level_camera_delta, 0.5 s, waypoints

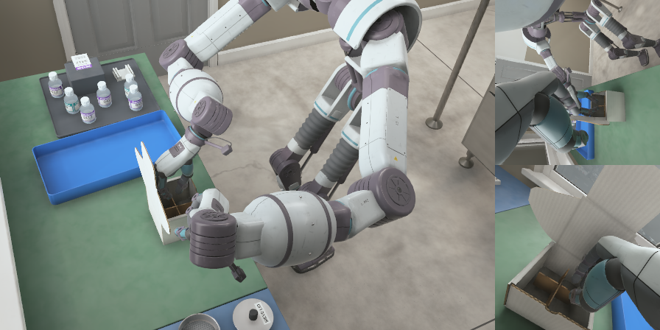R -152 1134 958, -6 100 -5, -88 -8 -46, 13, tips 22 42 153, 30 74 154, 6 75 155. L -84 933 701, -57 76 32, -41 7 -91, 20, tips 22 -30 153, 23 -86 155, 9 -54 93. Base. Camera 1234, 4 73 68, 100 -5 0

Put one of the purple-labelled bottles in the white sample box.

R484440562501492499502t500499501i500501501m499500500 L500500500500500500499t500500501i500500500m500500501 B500500500
